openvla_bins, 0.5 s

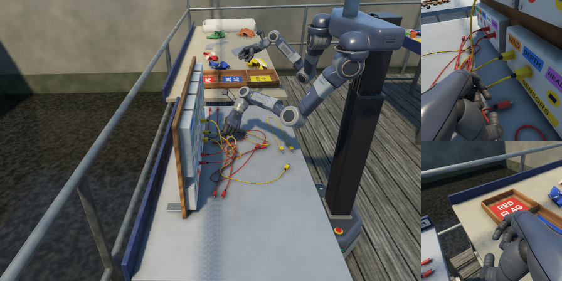R 200 -494 1858, -48 87 12, -61 -43 67, 14, tips 17 27 106, 17 68 108, 6 43 74, -10 41 66, -21 39 60. L 52 -33 1500, -51 73 46, 7 -49 87, 12, tips 17 -28 106, 17 -66 108, 6 -43 74, -10 -40 66, -21 -39 60. Base. Camera 809, -3 -85 -53

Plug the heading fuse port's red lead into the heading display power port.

128 128 128 128 128 128 35 128 128 128 128 128 128 128 128 128 128 128 128 128 128 128 123 134 131 127 131 127 31 128 128 128 128 128 128 128 128 128 128 128 128 128 128 128 128 128 128
